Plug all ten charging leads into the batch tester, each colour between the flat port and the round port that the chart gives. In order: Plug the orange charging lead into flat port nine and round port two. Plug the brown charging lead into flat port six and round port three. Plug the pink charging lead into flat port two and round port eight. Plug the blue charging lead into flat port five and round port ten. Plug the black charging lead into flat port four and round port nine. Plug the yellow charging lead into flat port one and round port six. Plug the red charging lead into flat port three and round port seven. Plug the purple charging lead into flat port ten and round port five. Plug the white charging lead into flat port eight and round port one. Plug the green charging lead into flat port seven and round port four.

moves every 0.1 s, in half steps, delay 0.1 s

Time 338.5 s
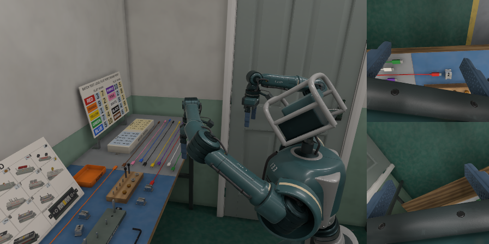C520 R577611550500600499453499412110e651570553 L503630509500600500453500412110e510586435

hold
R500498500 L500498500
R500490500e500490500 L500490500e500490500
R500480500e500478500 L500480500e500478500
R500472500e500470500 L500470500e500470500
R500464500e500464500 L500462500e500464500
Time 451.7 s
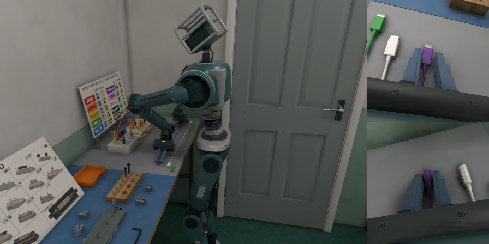C520 R498671716517554583598500480017e511588719 L463671560479554418403500525021e438590564

R500506500497500501483 L500506500503500499479
hold
L500506500502500501500
hold
hold
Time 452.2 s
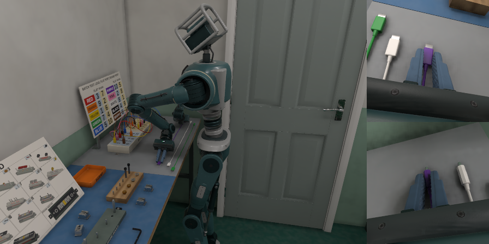C520 R498671716517554583598500480011e511588719 L464671560479554419403500525015e438590564

hold
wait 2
R492492499 L497490503
R487474495497498503500 L496472509504500500500
R485446490490500503500 L494446521510500497500
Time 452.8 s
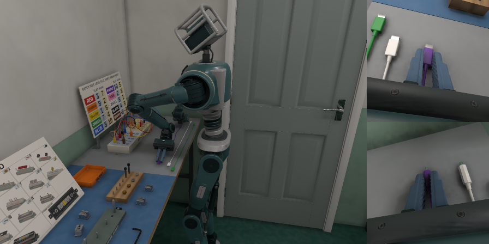C520 R497670716516555582598500481010e511588720 L463669561479555419403500525015e438589564

R477424482484500502500 L490426531514500497500
R461410479474500505500 L483410545524500494500
R445406477465500508500 L473404558533500491500e477402461
R428408476458500509500e547446512 L464408572540500490500
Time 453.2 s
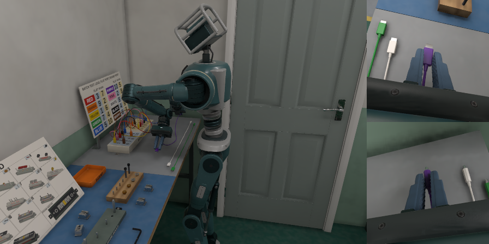C520 R488650711514571569598500481010e523575725 L459649571482570431403499525015e433570557

R414418478453500510500 L456416581546500488500
R402428477451500511500 L446426591549498489500
R393436478448500512500 L440436595549498489500
R384446479448500512500 L437446602550500487500
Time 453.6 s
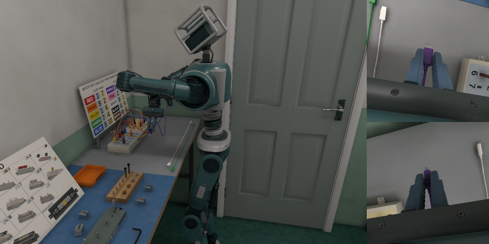C520 R470635707509590544598500480010e526568725 L449634588488589457403498524015e431559548

R381456482448500512500 L433454607552500488500
R376466482446500513500 L428466609554500487500
R372476481441500514500 L425478610560500484500e495528479
R377490480439500515500 L428492607564500484500e495544474
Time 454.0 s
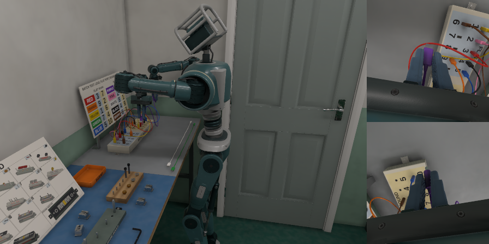C520 R443625702501600504598500480010e517565724 L434625611498600495403499523015e430558540

R384506483438500517500 L432508603566498485500e495564479
R406530487443500514500 L444532583560498484500
R429554490451500511500 L458552565550500487500
R455576493465500508500e458548475 L475574544536500490500
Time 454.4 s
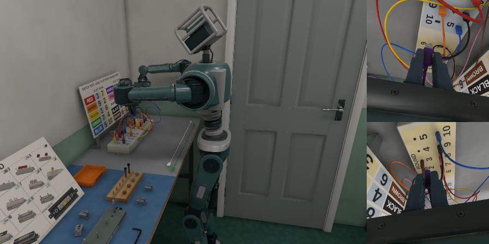C520 R418630698491589455598500481010e499573717 L419629632510589544403500522015e430575535

R478590496479502505500e467546479 L489590524522498493500
R494590498491502501500 L498590510511498498500
R500578500 L501580503
R502558501 L504562500
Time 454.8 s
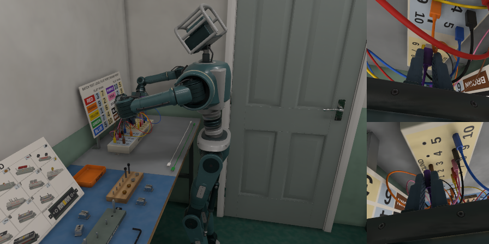C520 R415646697489584446598500480010e494580714 L417645636511584554402499521015e432586535

R502536501 L503540497
R503518499 L504524495
hold
hold
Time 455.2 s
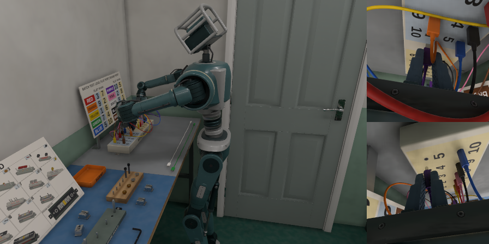C520 R416653697489584447598500480010e493584712 L417652636511583554402499521015e433591536

hold
hold
hold
hold
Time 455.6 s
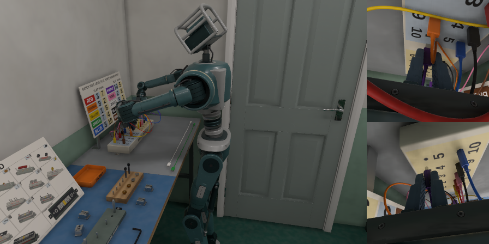C520 R416653697489584447598500480010e493584712 L417652636511584554402499521015e433591536

hold
hold
hold
hold
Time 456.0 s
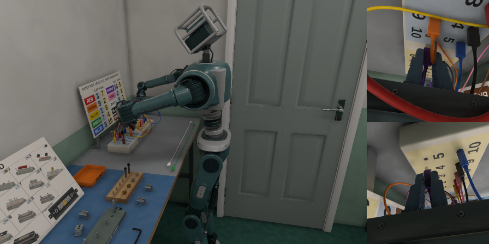C520 R416653697489584447598500480010e493584712 L417652636511584554402499521015e433591536

hold
R500506500 L502508494499500497500
R501510503 L505514493497500497500
R502512501 L504516495
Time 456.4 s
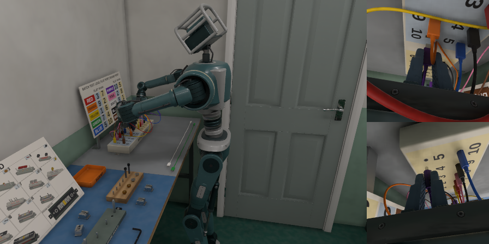C520 R416654697489584447598500480010e492584712 L417653636512584554402500522015e433592536

R502512501 L503514497
R500510500 L503512499
R498506499 L503508499
R500504500
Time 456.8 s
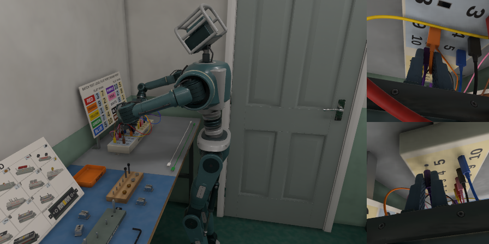C520 R416656697489584447598500480010e492586711 L418656635512584553402501521015e434593537

L501502498
L500502500
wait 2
R498500499
R499500497 L500502504
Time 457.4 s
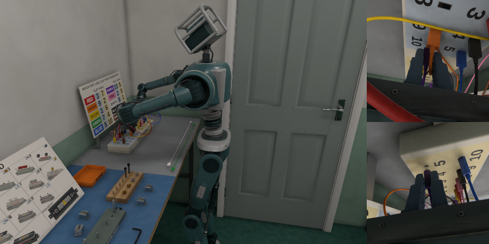C520 R416657697489584447598500480010e492586711 L418656635512584553402501521015e434593537

R499504497 L500506504
R500508500 L499508502
R500514500 L500514500
R499520502 L500522500
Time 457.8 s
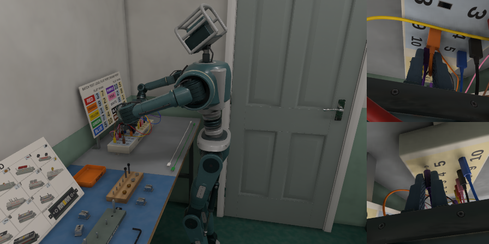C520 R416657697489584447598500480010e492586711 L418656635512584553402501522015e434593537

R500530504 L499534497e502508505
R500540506 L500542496
R500538506 L500542496
R500530504 L500532496
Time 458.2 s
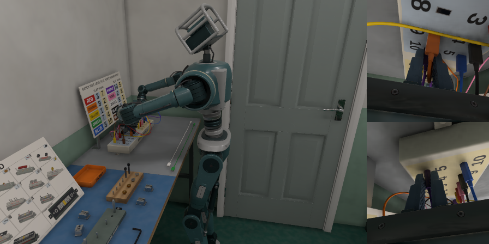C520 R416659697488583445598500480010e490589709 L417659635512583555402500521015e434595537

R499516502 L501520498
R500504500e507488509 L500508500
R500502500e500488506 L500504500
hold
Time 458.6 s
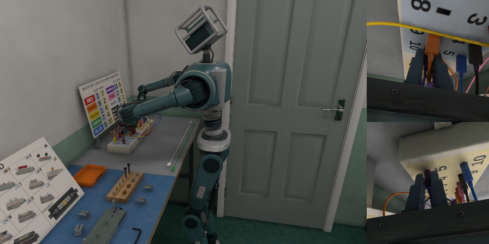C520 R416659697489583446598500480010e491587710 L417659635512584554402500521015e434594538

hold
hold
hold
R500502500500500500510 L501504498498500499510
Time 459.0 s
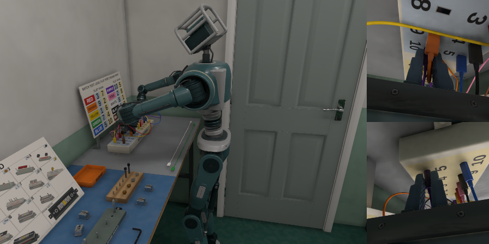C520 R416659697489584446598500480010e491587710 L417659636512584553402500522015e434594538

R500502500500500500509 L501504498498500499508
hold
hold
R500494500 L502492501
